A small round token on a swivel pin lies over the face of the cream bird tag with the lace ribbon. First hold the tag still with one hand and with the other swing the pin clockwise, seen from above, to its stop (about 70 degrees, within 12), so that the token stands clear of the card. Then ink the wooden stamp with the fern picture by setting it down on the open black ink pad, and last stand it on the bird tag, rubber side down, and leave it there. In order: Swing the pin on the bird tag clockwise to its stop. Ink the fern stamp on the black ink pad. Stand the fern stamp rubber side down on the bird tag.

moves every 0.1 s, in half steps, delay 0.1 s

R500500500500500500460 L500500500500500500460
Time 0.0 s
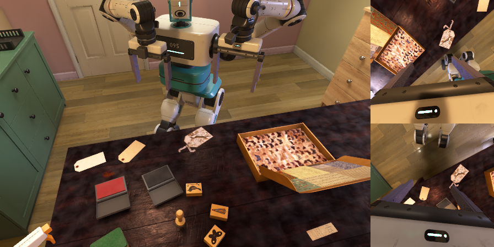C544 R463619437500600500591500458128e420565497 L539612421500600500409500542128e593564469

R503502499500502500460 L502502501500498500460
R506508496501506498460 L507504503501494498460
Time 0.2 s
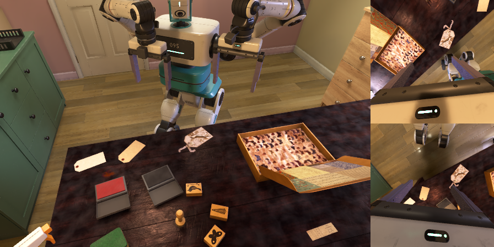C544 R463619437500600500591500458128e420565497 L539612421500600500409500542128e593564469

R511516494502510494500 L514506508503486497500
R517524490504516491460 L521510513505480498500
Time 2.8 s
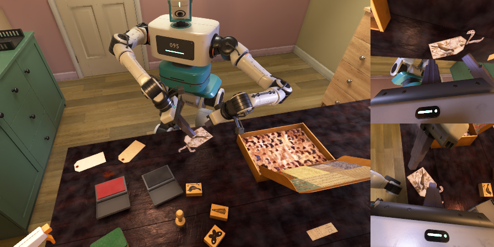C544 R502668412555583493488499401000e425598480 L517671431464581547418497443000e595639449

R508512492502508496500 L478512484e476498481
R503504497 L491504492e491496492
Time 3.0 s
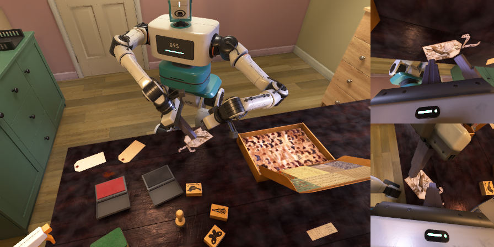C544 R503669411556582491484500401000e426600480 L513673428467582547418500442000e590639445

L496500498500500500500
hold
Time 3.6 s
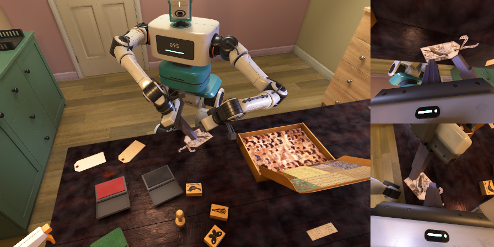C544 R503670411556582490483500401000e426600480 L512674428467582547418500442000e589638444

Re486530498
Re483540499
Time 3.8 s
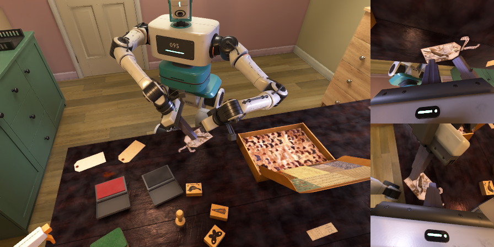C544 R503670411556582490483500401000e425602479 L513674428467582547418500442000e589639444

Re488542497
Re489546500
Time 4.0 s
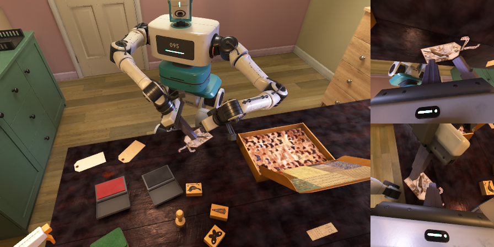C544 R503670411556582490483500401000e424606479 L512674428467582547418500442000e589639444

Re494544499
Re496542500
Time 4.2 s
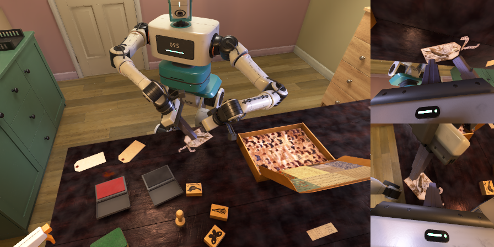C544 R503670411556582490483500401000e423611479 L512674428467582547418500442000e589638444

Re499544502
Re504554502 L500500500e500500500
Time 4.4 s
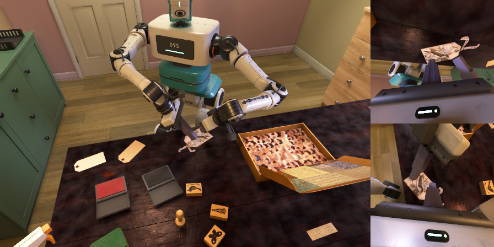C544 R503670411556582490483500401000e422614479 L512674428467582547418500442000e589639444

R500502500 L498510499
R499506497 L498520499
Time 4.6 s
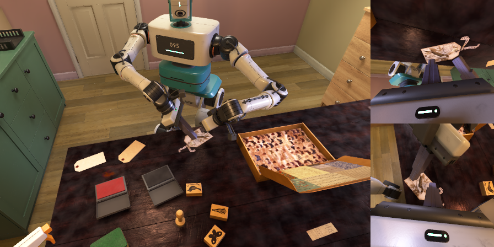C544 R504670411557582491483500401000e423618479 L512675428467582547418500442000e589639444

R501510498 L500522500
R502520501 L500520500
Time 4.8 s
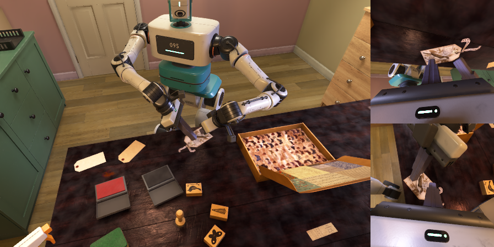C544 R503670411556582490483500401000e423621479 L512677428467582547418500442000e589639444

R499528502 L500516500
R500532500 L500514500
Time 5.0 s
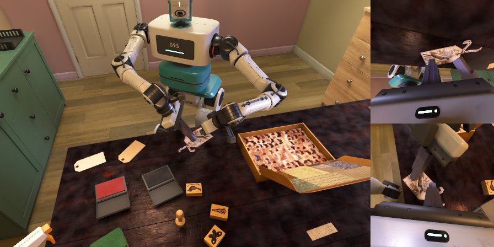C544 R503673411556582490483500401000e423622479 L512678428467582547418500443000e589640445

R501530498500504500500 L500516500
R502524496500510500500
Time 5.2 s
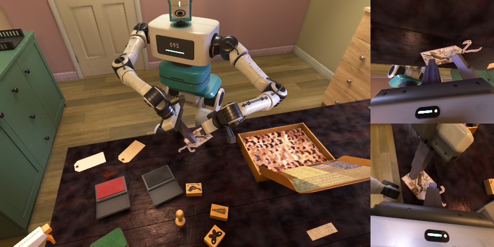C544 R503676411556582490483500402000e423624479 L512678428467582547418500443000e589640445

R499514493500518500500
R499512493500524500500
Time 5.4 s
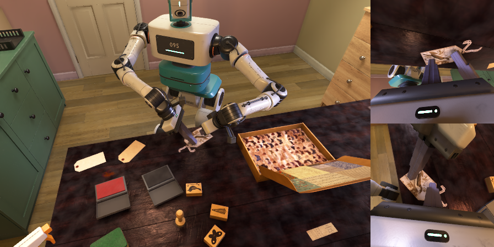C544 R504677410556582487478500402000e422625480 L512678428467582547418500443000e589640445

R498512490500530500500e480516507
R498512490502534501500
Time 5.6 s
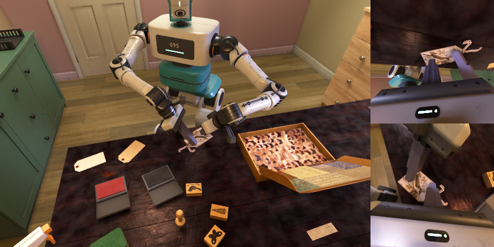C544 R504677410555581481469499405000e420625480 L512678428467582547418500443000e589640445

R497512488502536501500
R497512488502536501500
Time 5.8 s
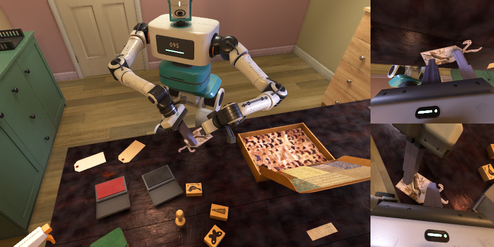C544 R503677408552581474456499410000e418626481 L512678428467582547418500443000e589640445

R497512488502538501500
R496512490504538502500
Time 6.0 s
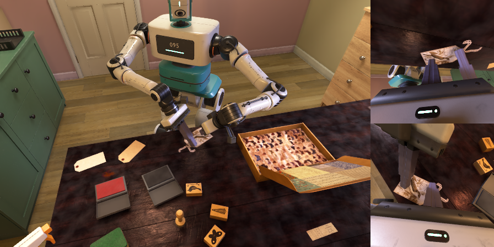C544 R503677407548581467444499417000e417625481 L512678428467582547418500443000e589640445

R496512490504536502500
R496512490502536501500
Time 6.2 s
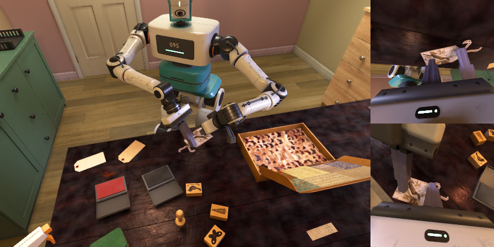C544 R503677406543581461433500425000e416623481 L512678428467582547418500443000e589640445

R493512491502536501500
R493512491502538501500
